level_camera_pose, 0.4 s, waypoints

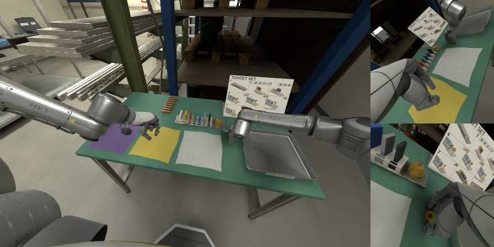R 287 619 493, 0 100 1, 43 -1 90, 39, tips 14 24 134, 26 78 135, 7 78 135, -11 43 72. L -149 433 366, 1 100 -1, -70 0 -71, 7, tips 16 -34 134, 17 -68 135, 7 -47 80, -11 -43 71. Base. Head 10 44. Camera 634, 0 70 72, 100 0 0
R572655373500600501543499590039t500500500i500500500m500500500r500500500 L463608342501600499430500429007t500500500i500500500m500500500r500500500 B500500500 E500500

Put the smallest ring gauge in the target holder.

R572655373500600501543499590029t501504500i500494500m500495500r500499500 L463608342501600499430500429006m500501499 E500501
